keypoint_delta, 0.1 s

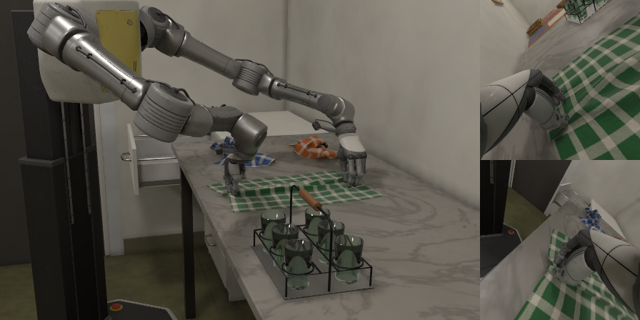R -21 503 1488, -1 100 2, -27 -3 96, 5, tips 17 42 133, 25 63 134, 7 62 135, -11 45 64. L 338 502 1584, 1 100 -2, -27 2 96, 27, tips 15 -29 134, 25 -73 136, 7 -72 135, -11 -43 71. Base. Camera 1319, 0 26 96, 100 0 0

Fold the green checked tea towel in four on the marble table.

R500501500502501495499501504t499498501i501501501m500501500r500499503 L500502501498501504501501495t499504501i501499500m500500500r500500500 B500500500
